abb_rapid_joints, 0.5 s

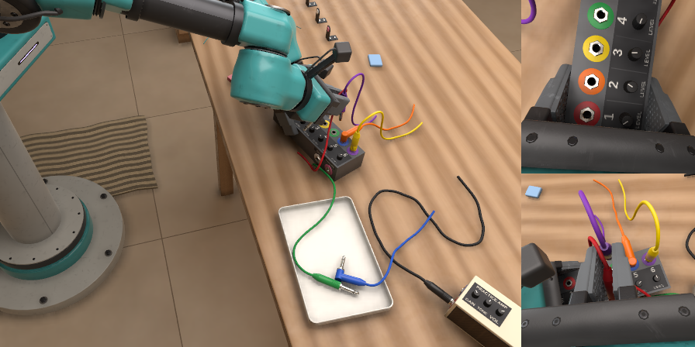R joints -14 66 53 27 20 -56, 901 17 134, 62 54 -56, 66 -76 -1, 12. L joints -10 64 68 11 15 -45, 849 52 32, 52 -43 -74, -63 -77 0, 70. Camera 928 -645 749, -14 60 -79, 96 27 3
T_ROB_R: MoveAbsJ [-14.1,65.7,52.7,27.0,20.3,-56.1], vmax, fine, tool0;
T_ROB_R: g_MoveTo 12.1;
T_ROB_L: MoveAbsJ [-10.1,64.1,68.2,11.5,15.4,-45.3], vmax, fine, tool0;
T_ROB_L: g_MoveTo 69.9;

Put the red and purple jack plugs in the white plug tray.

T_ROB_R: MoveAbsJ [-10.8,62.4,51.7,24.5,26.0,-42.6], vmax, fine, tool0;
T_ROB_R: g_MoveTo 0.0;
T_ROB_L: MoveAbsJ [-9.9,64.0,68.4,13.4,14.8,-47.4], vmax, fine, tool0;
T_ROB_L: g_MoveTo 85.9;
